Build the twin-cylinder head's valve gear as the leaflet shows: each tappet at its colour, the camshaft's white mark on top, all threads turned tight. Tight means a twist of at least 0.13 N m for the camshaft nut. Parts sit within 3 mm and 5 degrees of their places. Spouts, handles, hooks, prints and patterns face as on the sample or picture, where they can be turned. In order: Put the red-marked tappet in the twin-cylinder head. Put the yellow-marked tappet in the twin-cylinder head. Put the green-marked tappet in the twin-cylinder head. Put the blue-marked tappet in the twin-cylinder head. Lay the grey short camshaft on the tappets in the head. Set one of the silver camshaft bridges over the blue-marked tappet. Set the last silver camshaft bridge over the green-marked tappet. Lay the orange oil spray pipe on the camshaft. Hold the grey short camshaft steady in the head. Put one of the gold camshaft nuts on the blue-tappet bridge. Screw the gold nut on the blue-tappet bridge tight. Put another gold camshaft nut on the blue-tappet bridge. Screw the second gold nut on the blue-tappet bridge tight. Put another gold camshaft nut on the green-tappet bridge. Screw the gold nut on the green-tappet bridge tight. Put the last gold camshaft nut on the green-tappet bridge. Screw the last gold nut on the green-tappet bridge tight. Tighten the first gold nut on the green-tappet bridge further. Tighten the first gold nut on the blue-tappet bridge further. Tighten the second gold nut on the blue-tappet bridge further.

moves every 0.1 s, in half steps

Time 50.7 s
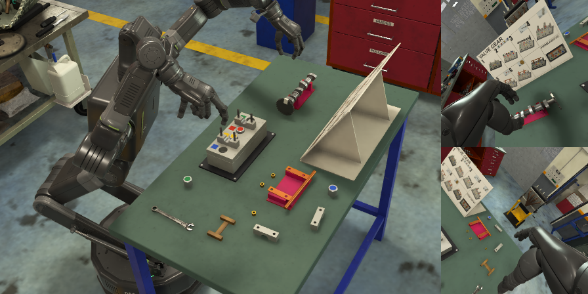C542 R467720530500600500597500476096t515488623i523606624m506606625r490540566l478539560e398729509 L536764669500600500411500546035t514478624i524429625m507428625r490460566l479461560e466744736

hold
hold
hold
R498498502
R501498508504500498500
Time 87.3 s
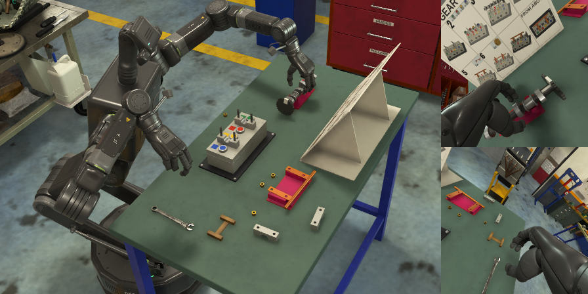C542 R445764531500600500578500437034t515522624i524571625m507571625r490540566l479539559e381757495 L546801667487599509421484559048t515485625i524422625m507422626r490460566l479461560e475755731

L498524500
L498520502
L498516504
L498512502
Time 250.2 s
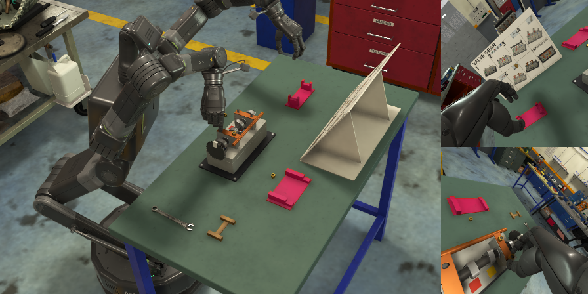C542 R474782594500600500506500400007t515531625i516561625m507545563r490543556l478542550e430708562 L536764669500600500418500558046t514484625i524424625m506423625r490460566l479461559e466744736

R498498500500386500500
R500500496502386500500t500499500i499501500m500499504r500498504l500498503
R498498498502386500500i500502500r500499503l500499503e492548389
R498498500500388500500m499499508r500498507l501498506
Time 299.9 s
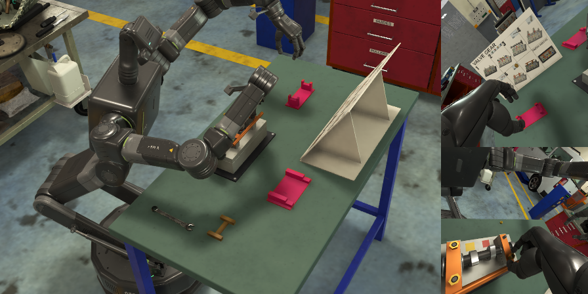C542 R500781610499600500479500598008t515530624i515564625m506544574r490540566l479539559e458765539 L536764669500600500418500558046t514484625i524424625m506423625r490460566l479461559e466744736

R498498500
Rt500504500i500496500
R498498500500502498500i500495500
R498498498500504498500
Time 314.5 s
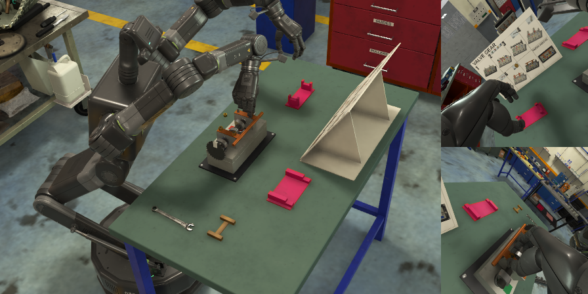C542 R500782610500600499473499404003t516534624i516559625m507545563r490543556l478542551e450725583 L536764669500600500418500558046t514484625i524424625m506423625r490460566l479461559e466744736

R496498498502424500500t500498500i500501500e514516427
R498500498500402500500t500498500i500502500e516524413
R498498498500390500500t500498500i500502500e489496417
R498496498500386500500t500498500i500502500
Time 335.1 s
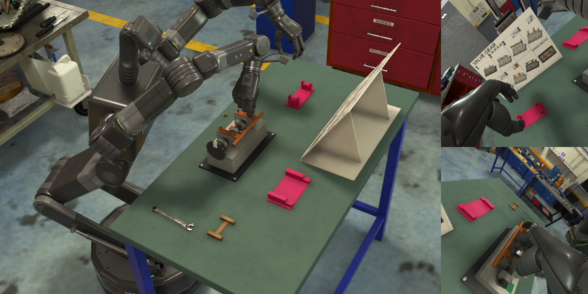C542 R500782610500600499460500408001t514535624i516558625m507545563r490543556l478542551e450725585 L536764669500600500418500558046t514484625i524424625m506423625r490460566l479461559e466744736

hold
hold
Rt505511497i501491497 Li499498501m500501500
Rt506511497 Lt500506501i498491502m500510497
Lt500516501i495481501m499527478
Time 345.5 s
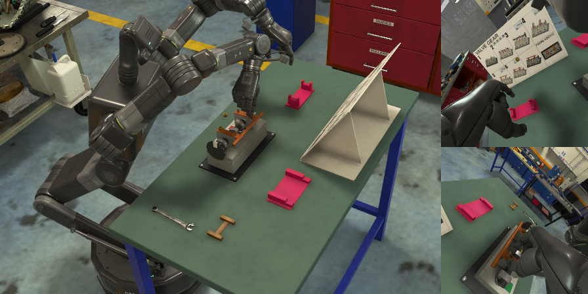C542 R500780610500600500460500408006t515532624i516561626m507544567r490542560l478541554e449724586 L527770667500600500408500539040t515490625i515413625m506457574r490460566l479461559e463744739

R490470481500494500500t500496500i499504500m500500502r500499502l500500501e487484489 L443532483500464500500t500488500i499512500
R483466460500486500500t500498500r500500502l501499503e483476460 L443534483500462500500t500490500i500512500
R473470435500476500500r500500502l501499504e481472418 L443534481500462500500t500492500i500512500
R463476414500468500500m499500502r500500502l501499503e474472389 L443532481502462500500t500491500i500511500
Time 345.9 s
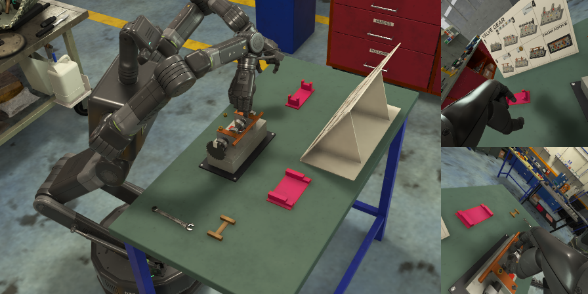C542 R496774600500600500472500404010t515529624i515565626m507544569r490541562l479540558e445719577 L515778663501600500401501512020t515478625i515429626m506457574r490460566l479461559e461742740

R458484404500464500500m499500502r500500502l500500502 L443532483502462500500t500497500i500506500
R456488404500464500500r500500502 L443534483500462502500t500496500i500504500
R458488406500464500500m500500502r500500502l500500501 L443534485498462502500t500497499i500505499r500500499
R458490406500462500500m500500502 L443534485500462502500t501494498i501507498m500500497r500500497l500500498e513470465
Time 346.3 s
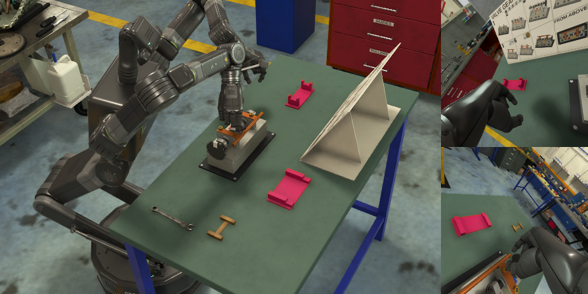C542 R488772580501600500499500400010t515529625i515565626m506544572r490541565l479539559e435714552 L504786660500600500401500484011t515472624i515436625m507457574r490460566l479461559e463738735

R458490404500462500500m500500502r500499501 L443534483500462500500t500499500i500500499m500499500r500499500l500500501
R456490404500464500500m500500502r500499501e426506403 L443532481500462500500i500497501r500500501l500500501
R458490406500464502500e426524399 L443534483500462500500m500500502
R458490406500464502500e426540399 L445534485500462500500
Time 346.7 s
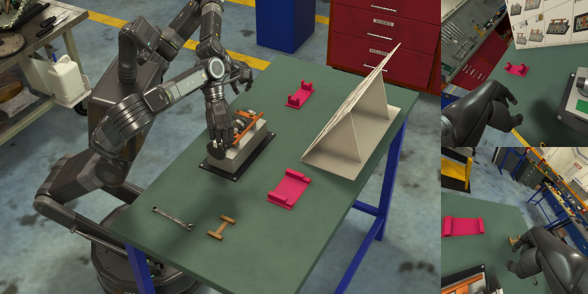C542 R479770560500600501527501404010t515529625i515565626m506544574r490540566l479539559e420716530 L492793657501600500409501458012t515472625i515434626m507456574r490460566l479461560e467732725

R458490404498464500500e420548403 L445534485500462502500
R458488406498464500500e411552412 L445532483500462502500
R458488408500464500500e413566418 L447532485500464500500
R460490408500464500500e421588421 L453534488500468500500
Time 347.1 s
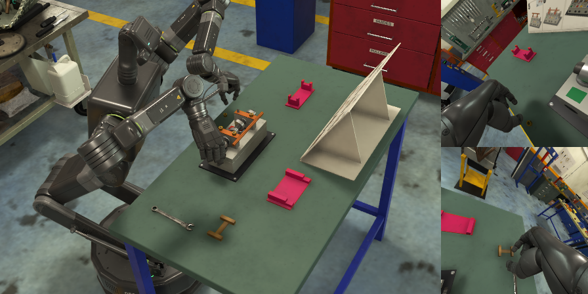C542 R471768539500600501551500414010t515529625i515565626m506544574r490540566l479539559e402728510 L481801653501600500424501435012t515472625i515434626m507457574r490460566l479461560e472727711

R461490412500464500500e430596432 L463530491500474500500
R465492421498468500500e440592447 L472528494500480502500
R470492435498474500500e455574466 L484520497
R476494452498480502500e468558477 L494514501
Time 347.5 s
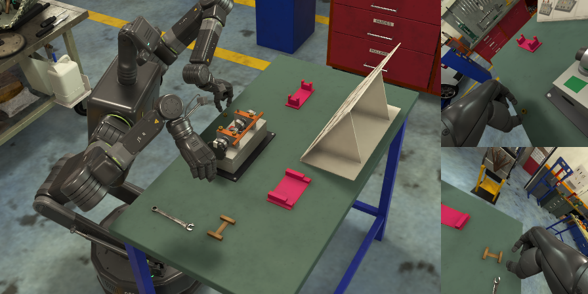C542 R464767523501600501569500427010t515529625i515565626m506544574r490540566l479539559e389747498 L476806651500600500432500427012t515472625i515434626m507457574r490460566l479461560e475726702

R485494469500486500500 L500508504
R490494481500490500500 L500504504
hold
L498500502
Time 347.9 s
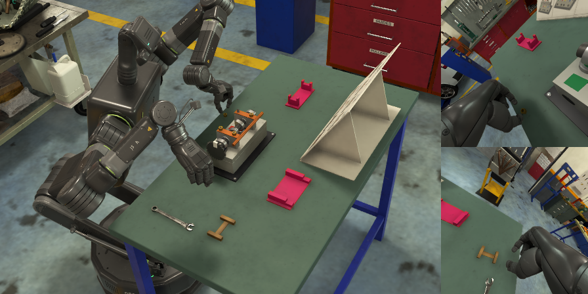C542 R463766519500600500573500432010t515529625i515565626m506544574r490540566l479539559e385753496 L476807652500600500431500427012t515472625i515434626m507457574r490460566l479461560e475727702

R500498502
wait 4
L500498502
R499496506
hold
L500500504
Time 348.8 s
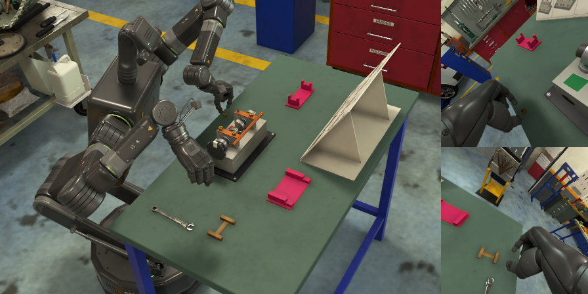C542 R463766519500600500573500432010t515529625i515565626m506544574r490540566l479539559e385752496 L476807652500600500431500427012t515472625i515434626m507457574r490460566l479461560e475727701

hold
hold
L498498502500496500500
L498500502500492500500
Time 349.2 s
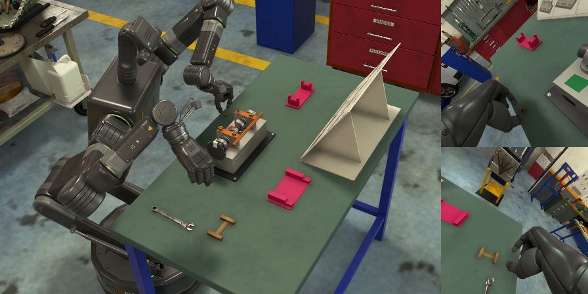C542 R463766519500600500573500432010t515529625i515565626m506544574r490540566l479539559e385752496 L476808652500600500433500426012t515472625i515434626m507457574r490460566l479461560e475727701

L500502502500484500500
L500504500500478500500e494486477
L500506500500474500500e486476473
L498506502500474498500
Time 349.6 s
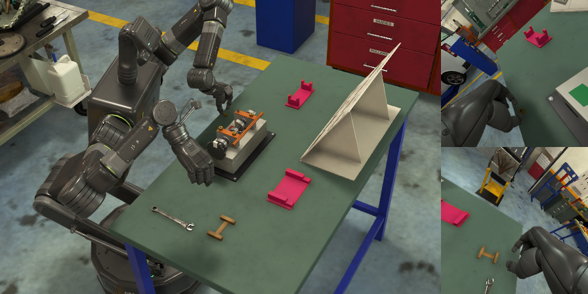C542 R463767519500600500573500432010t515529625i515565626m506544574r490540566l479539559e385752496 L476809651500600500446500416012t515472625i515434626m507457574r490460566l479461560e474724697

L498508502500480500500
L500512502500486500500
L500516502500492500500
L498516502
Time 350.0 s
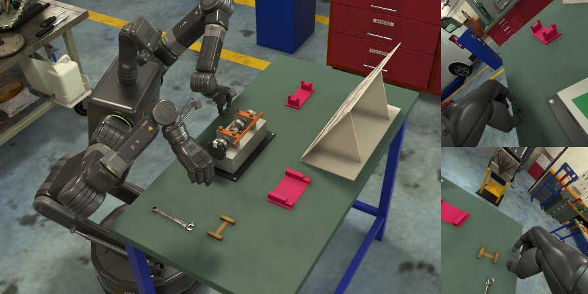C542 R463766519500600500573500432010t515529625i515565626m506544574r490540566l479539559e386752496 L476812651500600501454500411012t515472625i515434626m507457574r490460566l479461560e476725694

L498514502
L500510502
hold
hold
Li500501500
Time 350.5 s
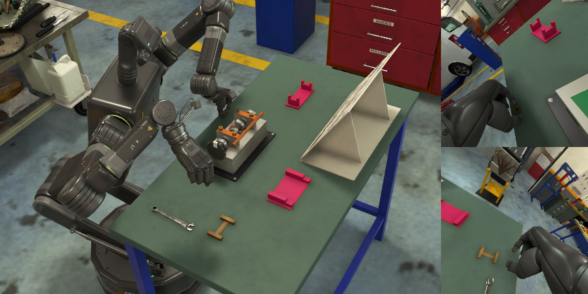C542 R463766519500600500573500432010t515529625i515565626m506544574r490540566l479539559e386752496 L476813651500600501454500411012t515472625i515434626m507457574r490460566l479461560e476726693

hold
L498502504
L498500504
L496498504t501499499
Li499501499
L498500502
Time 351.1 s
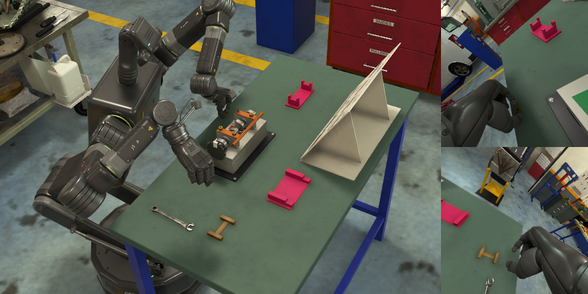C542 R463766519500600500573500432010t515529625i515565626m506544574r490540566l479539559e386752496 L476813652500600501454500411010t515471624i515435625m507457574r490460566l479461560e476726694

L498500502
Li500499500
Lt500501500
Lt500497499i501504499m500500498r500500498l500500499
Lt500494499i501506499m500500497r500500497l501500497
Lt500491498i501509498m500500497r500500497
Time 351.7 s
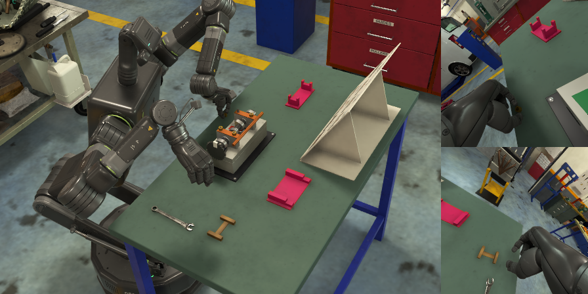C542 R463766519500600500573500432010t515529625i515565626m506544574r490540566l479539559e386752496 L476814652500600501454500411006t516469623i516439624m507457573r490460565l479461559e476726693

Lm500500497r500500497l501499497
Lt501494499i501506499m500500497r500500497l501500497
Lt501494499m500500497r500500497
Lm500500497r500500497l500500498
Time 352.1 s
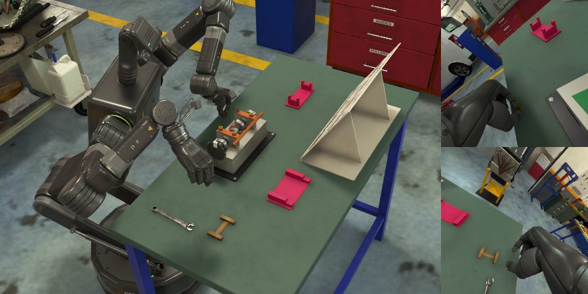C542 R463766519500600500573500432010t515529625i515565626m506544574r490540566l479539559e386752496 L476814652500600501454500411001t515466623i516442624m507456569r490460561l479461555e476726693

Lt501493498i501507498m500500497r500499497l500500498
Lt501492498m500500497l500500498
Lm500500497r500499498l500499498
L500498502m500500497r500499498
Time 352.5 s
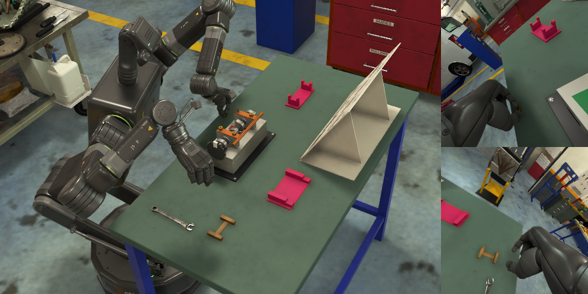C542 R463766519500600500573500432010t515529625i515565626m506544574r490540566l479539559e386752496 L476813652500600501454500411001t515465623i516442624m507456565r490459558l479460552e476726694

L500488502i501508497m500499498
L500474500498498500500r499499499l500499499
L503452486498490500500
L509434469500482500500e468456477
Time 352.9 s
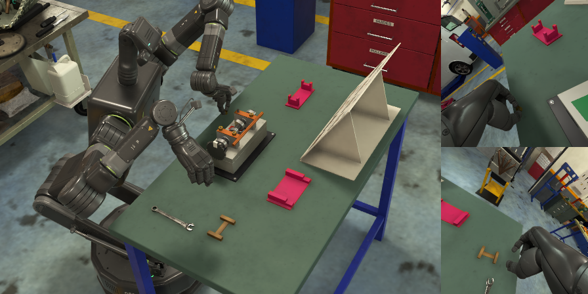C542 R463766519500600500573500432010t515529625i515565626m506544574r490540566l479539559e386752496 L477808650500600500456500410001t515465623i516443624m507455563r490458557l478459551e475724695

R498498502 L516420453502474500500m500499499r500498499e458446456
L519414443500468500500e464458451
L521414442500464500500
L523414442500464500500
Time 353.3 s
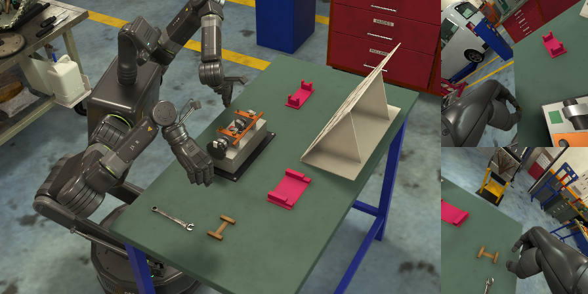C542 R463767519500600501573500432010t515529625i515565626m506544574r490540566l479539559e385752496 L481791639500600501477500403002t515465623i516443624m507454562r490457556l478459551e467715685

L523420438500464500500
L522430436500462500500
L521450438500464498500
L521468444500466498500e486504427
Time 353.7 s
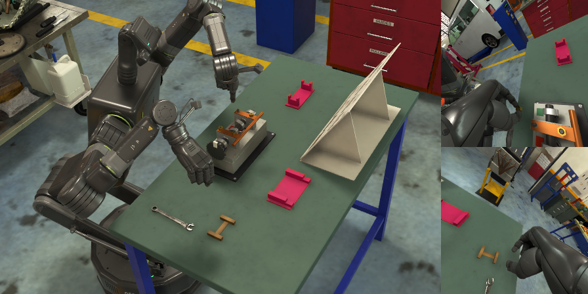C542 R463767519500600500573500432010t515529625i515565626m506544574r490540566l479539559e385752496 L486776625499600501504501400002t515465623i516443624m507454562r490457556l478459551e465714672

L518482455500472500500e478500432
L513492467500478500500e475498444
L505506484e491504469
L500516496e507510493
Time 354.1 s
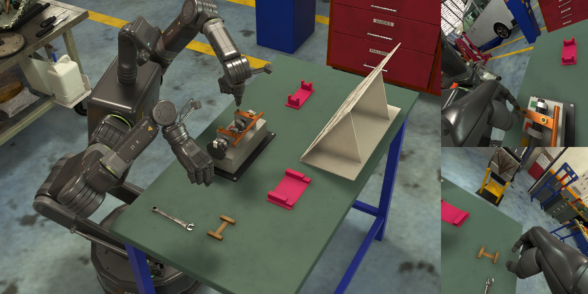C542 R463767519500600500573500432010t515529625i515565626m506544574r490540566l479539559e385752496 L489775617499600501520501402002t515465623i516443624m507454562r490457556l478459551e462715660

L500518502498500498500e514512503
L500512504e514510503
L498506504e508506501
Le502502496
